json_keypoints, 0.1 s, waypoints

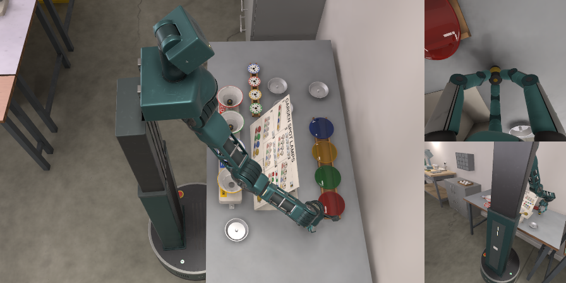R 489 -205 46, 0 0 -100, -77 -63 0, 21, tips 0 -18 152, 16 9 153, -16 9 153. Base. Camera 102 -703 1741, 1 47 -88, 100 -8 -3
{"arm": {"points": [488.3, -205.1, 165.8, 504.2, -192.6, 45.8, 472.8, -218.2, 45.8], "thumb": [0.0, -18.1, 152.1], "index": [16.2, 9.4, 152.8], "middle": [-16.4, 9.4, 152.5]}, "base": [0.0, 0.0, 0.000]}

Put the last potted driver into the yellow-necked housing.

{"arm": {"points": [480.2, -211.4, 187.7, 490.1, -202.9, 67.7, 469.9, -219.8, 67.7], "thumb": [0.0, -8.0, 147.6], "index": [0.1, 0.9, 144.9], "middle": [-1.2, 0.9, 144.8]}, "base": [0.1, 0.0, 0.000]}
